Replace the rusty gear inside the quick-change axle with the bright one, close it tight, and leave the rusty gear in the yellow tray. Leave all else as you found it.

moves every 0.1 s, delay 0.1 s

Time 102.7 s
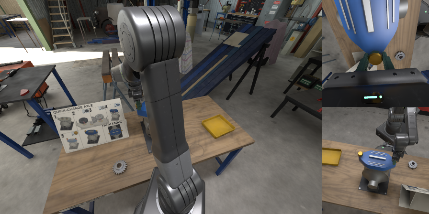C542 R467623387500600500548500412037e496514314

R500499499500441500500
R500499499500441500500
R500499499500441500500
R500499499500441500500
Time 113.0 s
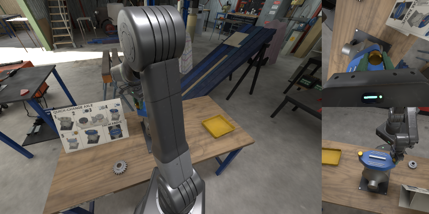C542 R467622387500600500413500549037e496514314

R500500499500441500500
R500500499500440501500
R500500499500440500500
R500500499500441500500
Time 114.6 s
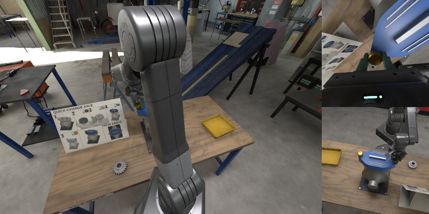C542 R467622387500600500600500493037e496514314

R500500498500465500509
hold
R500500498500498500500
R501499499
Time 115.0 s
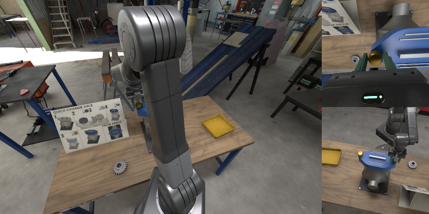C542 R467622387500600500594500535047e496514314

hold
hold
hold
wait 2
R501500500500525500500
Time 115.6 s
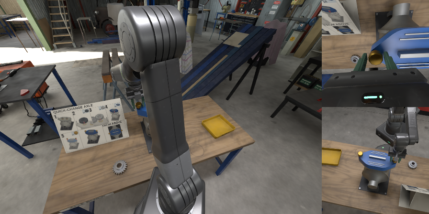C542 R467622387500600500594500535046e496514314

R501500500500550500500
R501499499500559500500
R501499499500559500500
R501499499500559500500
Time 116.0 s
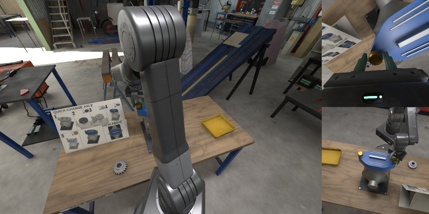C542 R467622387500600500594500466046e496514314

R500500499500559500500
R500500499500560500500
R501499499500560500500
R501499499500559500500
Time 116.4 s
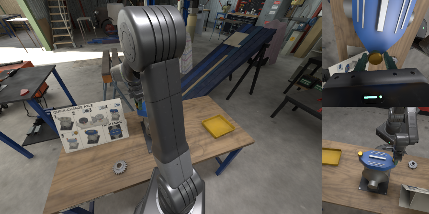C542 R467622387500600500532500405046e496514314

R501499499500559500500
R501500499500559500500
R501500500500559500500
R501499500500559500500
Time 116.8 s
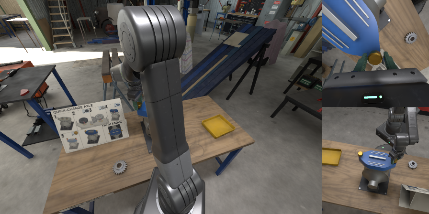C542 R467622387500600500447500415046e496514314

R501499499500560500500
R501499499500560500500
R501500499500559501500
R501500499500559501500
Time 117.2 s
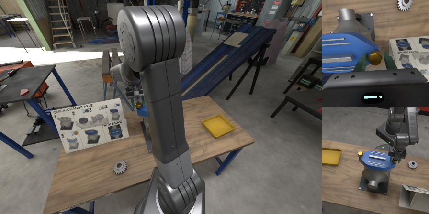C542 R467622387500600500401500489046e496514314

R501499499500559500500
R501499499500559500500
R500500499500560500500
R501499500500560500500
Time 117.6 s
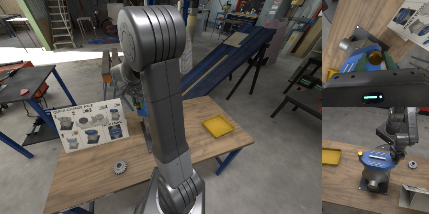C542 R467622387500600500429500571046e496514314

R501499500500555500460
R501499499500534500460
R501500499500512500460
hold
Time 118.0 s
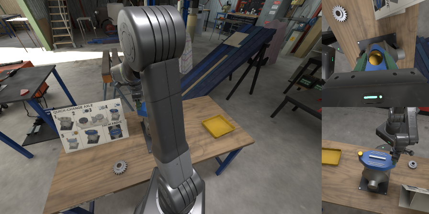C542 R467622387500600500486500599046e496514314

hold
R501499499500500500463
R501499499500496500500
R501499499500475500500
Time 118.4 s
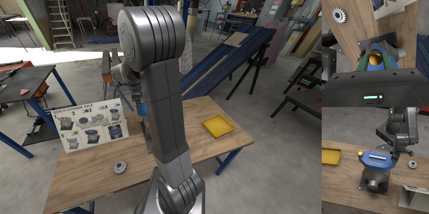C542 R467622387500600500486500599037e496514314

R501499499500453500500
R500499499500443501500
R500499499500441501500
R500499499500440501500
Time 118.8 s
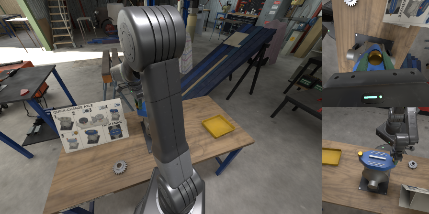C542 R467622387500600500426500567037e496514314

R500499499500440501500
R500499499500441501500
R500499499500441501500
R500499499500440500500
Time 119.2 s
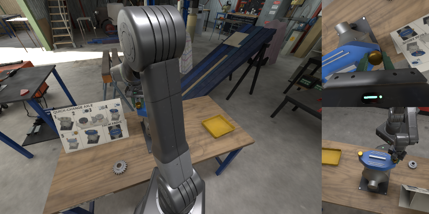C542 R467622387500600500401500484037e496514314

R500499499500440500500
R500499499499441500500
R500499499499441500500
R500499499500441500500
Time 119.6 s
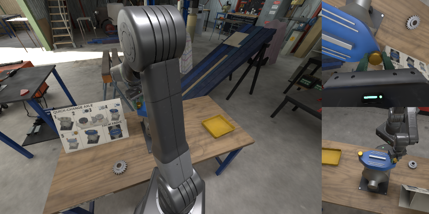C542 R467622387500600500451500413037e496514314

R500499499500441500500
R500499499499440500500
R500499499499440500500
R500499499500441500500
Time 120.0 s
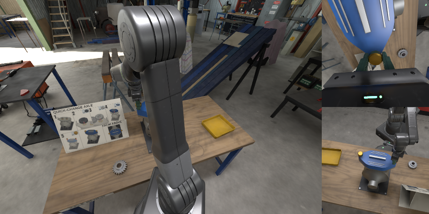C542 R467622387500600500538500407037e496514314

R500499499500441500500
R500499499500440500500
R500499498500440500500
R500499498500441500500
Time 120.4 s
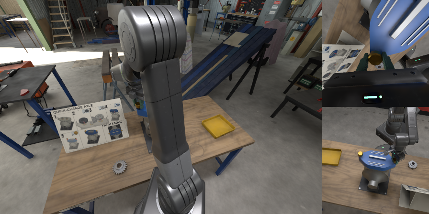C542 R467622387500600500596500472037e496514314

R500499498500445500510
R500499498500465500509
hold
hold
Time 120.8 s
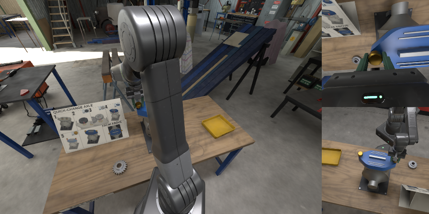C542 R467622387500600500594500535037e496514314

hold
R501499499
hold
hold
hold
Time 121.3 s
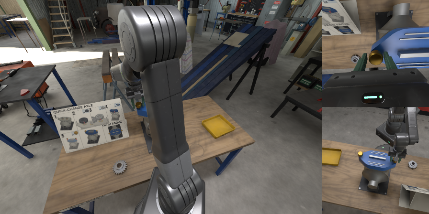C542 R467622387500600500594500535046e496514314

R501500499500525500500
R501500499500549500500
R501499500500558500500
R501499500500559500500
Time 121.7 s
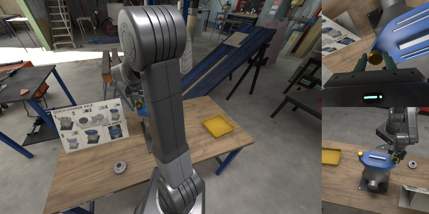C542 R467622387500600500597500477046e496514314

R501500499500560500500
R501500499500560500500
R501499499500559500500
R501499499500559500500
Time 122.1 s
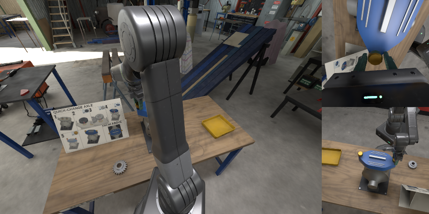C542 R467622387500600500543500410046e496514314

R501499499500559500500
R500499499500559500500
R500500499500560500500
R501500499500560500500
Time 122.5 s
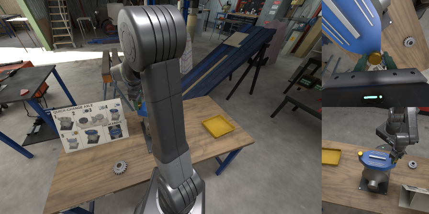C542 R467622387500600500456500410046e496514314

R501499500500559500500
R501499500500559500500
R501500499500559501500
R501500499500559501500
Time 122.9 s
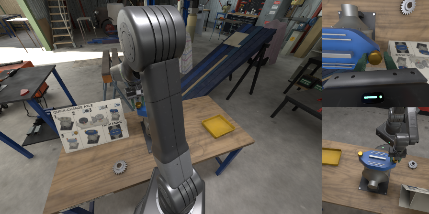C542 R467622387500600500402500478046e496514314

R501499499500560500500
R501499499500560500500
R501499499500559500500
R501499499500559500500
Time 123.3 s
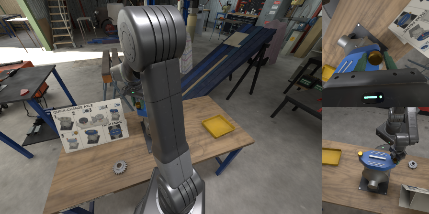C542 R467622387500600500422500563046e496514314

R501500499500559500500
R501500499500555500460
R501499500500535500460
R500499500500513500460
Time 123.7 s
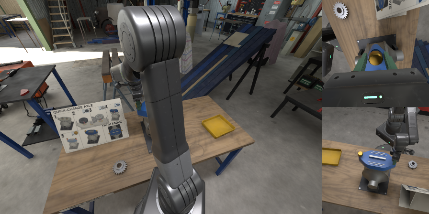C542 R467622387500600500485500599046e496514314

hold
R501499499501499500460
R501499499501499501490
R501499499500496501490
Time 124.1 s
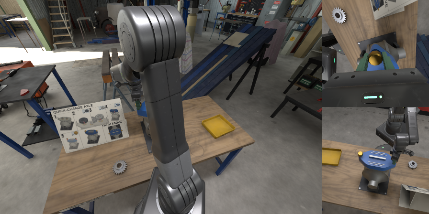C542 R467622387500600500486500599037e496514314

R501499499500475500490
R501499499501453500500
R501499499500443500500
R501499499500441500500
